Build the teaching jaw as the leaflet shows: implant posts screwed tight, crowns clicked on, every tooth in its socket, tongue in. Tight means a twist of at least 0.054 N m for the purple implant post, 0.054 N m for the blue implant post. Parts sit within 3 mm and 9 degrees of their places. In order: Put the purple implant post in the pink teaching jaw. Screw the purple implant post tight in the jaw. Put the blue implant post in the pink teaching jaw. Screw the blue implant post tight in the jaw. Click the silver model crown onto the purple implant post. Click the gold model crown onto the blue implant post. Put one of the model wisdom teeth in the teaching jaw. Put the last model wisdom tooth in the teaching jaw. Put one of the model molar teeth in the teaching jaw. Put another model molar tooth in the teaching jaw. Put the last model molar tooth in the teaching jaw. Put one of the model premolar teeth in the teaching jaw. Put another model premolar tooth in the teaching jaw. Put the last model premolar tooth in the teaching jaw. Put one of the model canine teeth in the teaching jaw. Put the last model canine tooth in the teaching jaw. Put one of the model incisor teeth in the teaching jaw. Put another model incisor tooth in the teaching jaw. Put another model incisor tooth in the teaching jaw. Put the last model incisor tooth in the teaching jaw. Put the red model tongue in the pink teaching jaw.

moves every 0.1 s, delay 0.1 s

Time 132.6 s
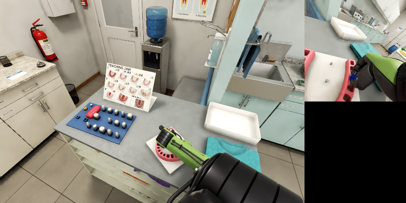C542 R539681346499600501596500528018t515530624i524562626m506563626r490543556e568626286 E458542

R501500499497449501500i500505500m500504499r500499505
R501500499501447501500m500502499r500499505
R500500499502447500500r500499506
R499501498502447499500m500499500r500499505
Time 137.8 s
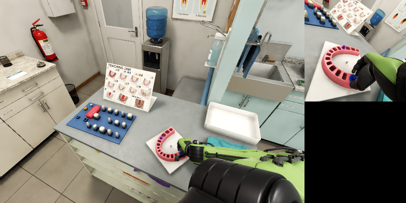C542 R540681346500600501483499599024t514528625i524566626m507566626r490540566e597596288 E458542

R499500500503449496500
R499500499507453493500
R500499499506471495500
R500499499503490499500
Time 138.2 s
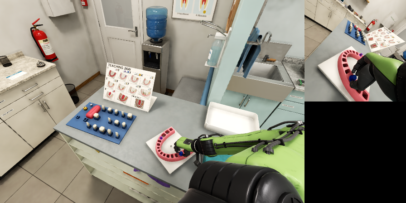C542 R540681346504600508423498564024t514528625i524566626m507566625r490540566e599580299 E458542

R501499500
hold
Rt501506500i500495500m500495500
R500500500499501500500i500494500
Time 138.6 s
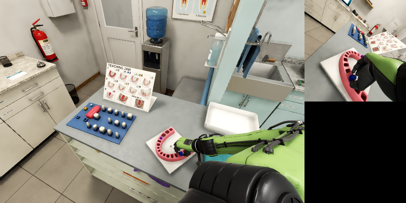C542 R540681346504599510421497561021t515529625i524565626m507565626r490540566e599580300 E458542

Rt500506500i500494500m500494500
R500500500499501500500t500506500i500494500m500494500
R500500500499502500500t500501500i500494500m500494500
R500501500499503501500t500504498i500497499m499498499
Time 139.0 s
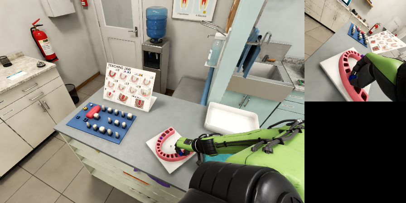C542 R540681346504600509422497563011t515533625i524559626m507560626r490540566e599579301 E458542

R500501500498507501500t501511496i499496498m499496497r500500498
R501501500496523503500t502517494i499495497m499495496r500500497
R501500501494541505500t502517495i498494498m500493497r500500497
R501500501496550505500t502516495i498493498r500500497
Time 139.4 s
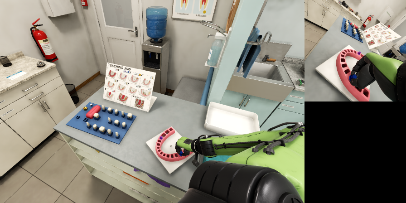C542 R540681346502600503440499580010t515535624i524558625m506560625r490540564e599581299 E458542

R500500500499551503500t502515495r500500497
R499500500500551500500r500500497
R499501501499551499500
R499501501498551500500r500501497
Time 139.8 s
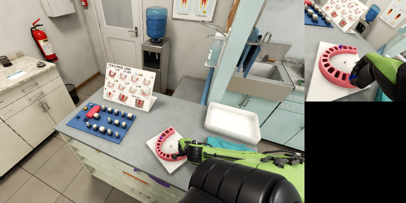C542 R540681346499600501522499597010t515534624i524558626m506559626r490540560e593605284 E458542

R499500501497550501500
R499500501497550500500
R499500501498551499500i499493497r500501498
R500500501502551499500
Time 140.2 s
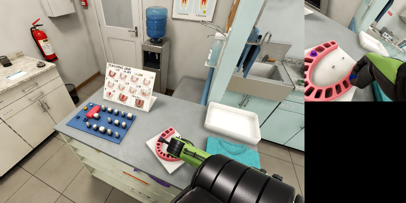C542 R539681346499600498583502555010t514534624i524558626m506560626r490542557e574623284 E458542

R499500500505547499500
R499500500504530499500
hold
hold
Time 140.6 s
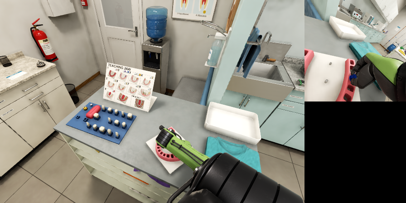C542 R539681346501600503599499513009t514535624i524559625m506560626r490542556e564628287 E458542

hold
hold
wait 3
R500499502t502507498i499496499m500496498
R500498502501499500500t500501500i500501500m500500501
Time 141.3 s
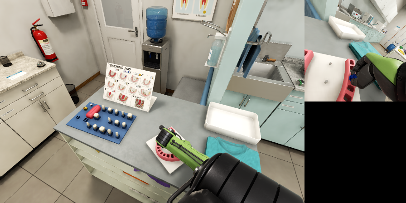C542 R539681346501600503599499513009t514535624i524558625m506560626r490542556e564628288 E458542

Rt500499500i500502500m500502500
R501499501499495500500t500498500i500503500m500503500
R501500501496478501500t501497499i500504500m500504499
R501500500495461501500t501495500i500506500m500505500r500499502
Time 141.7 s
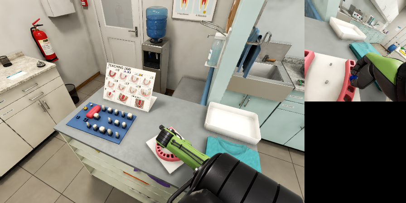C542 R540681347500600502598499521015t513532625i524561625m506562626r490542556e567626287 E458542

R501500500497453501500t501496500r500499505
R501500499500451501500r500499506
R500500498502450500500r500499506
R499500498502450500500m500500499r500499505
